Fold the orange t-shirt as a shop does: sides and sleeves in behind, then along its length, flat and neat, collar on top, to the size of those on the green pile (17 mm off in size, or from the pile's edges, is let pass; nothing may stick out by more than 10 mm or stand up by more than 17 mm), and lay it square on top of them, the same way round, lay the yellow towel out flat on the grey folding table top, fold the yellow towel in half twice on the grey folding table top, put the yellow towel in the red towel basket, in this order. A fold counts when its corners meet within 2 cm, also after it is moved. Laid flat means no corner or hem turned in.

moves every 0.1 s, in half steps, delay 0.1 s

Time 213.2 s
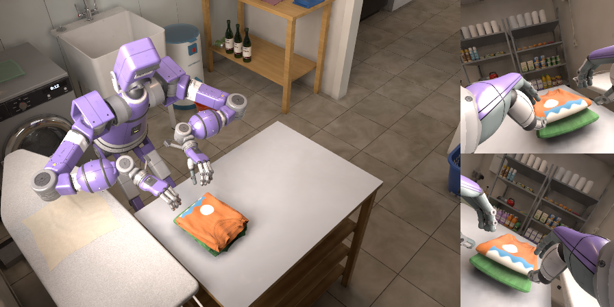C542 R436791507548586480566450444037t515521624i521573625m504573625r488574622e323769511 L458791533506578437434550556037t515479624i521427625m504427626r488426622e496771627

R507522495490500490500 L504522493492500488500
R505526494489500488500 L503526490490500487500
R507524495489500486500 L503524490489500488500
R505524494489500486500 L503524490487500487500e493518499
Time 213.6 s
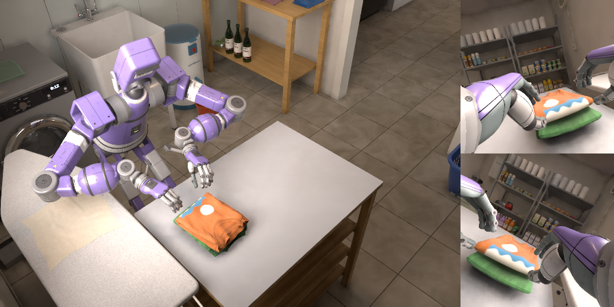C542 R437795506553581475563443447037t515521624i521573625m504573625r488574622e322772512 L459795532511574434437557553037t515479624i521427625m504427626r488426622e495774627

R505526494489500488500 L503526490489500486500
R507526495489500488500 L503526490489500486500
R507524495490500487500e501522508 L505524491490500490500
R507518495494500492500 L505516494494500495500
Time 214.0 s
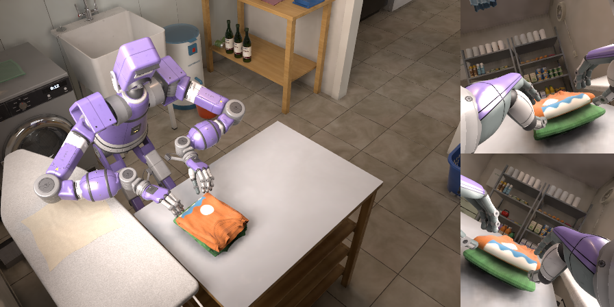C542 R439800505561573469556433452037t515521624i521573625m504573625r488574622e322778515 L460800529518566427444568548037t515479624i521427625m504427626r488426622e493779627

R507512495 L505512494497500497500
R508508494 L506508492
R508508494 L508508494
R506504492 L507506495
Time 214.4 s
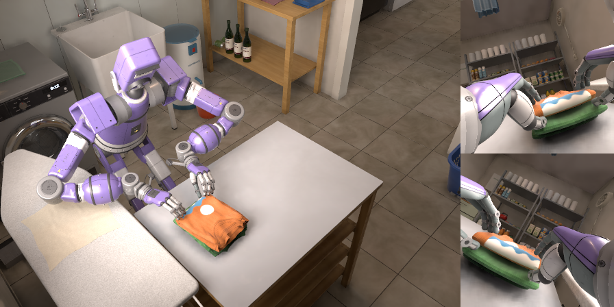C542 R440803503563570467554429454036t515522624i521573625m504573625r488574622e323780516 L461803527520563425446571545037t515478624i521427625m504427626r488426622e492781627

R506502492t500498500 L508502494t499502501
R508502494t500497500 L508500494
R508502494 L508500494t499503501
R508500494t499497501 L508502494
